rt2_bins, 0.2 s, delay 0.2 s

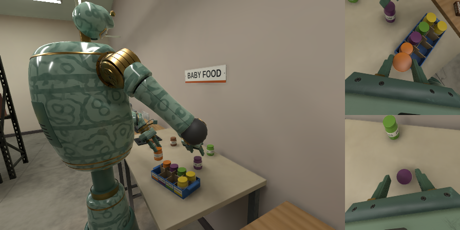R 477 -209 957, 56 5 -83, 8 -100 -1, 64. L 315 -40 996, 22 -53 -82, -92 -39 0, 46. Base. Camera -264 -731 1388, 71 68 -21, 68 -73 -5

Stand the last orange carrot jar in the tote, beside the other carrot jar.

0 129 128 128 128 128 128 107 113 111 131 128 128 101 172 128 128 128
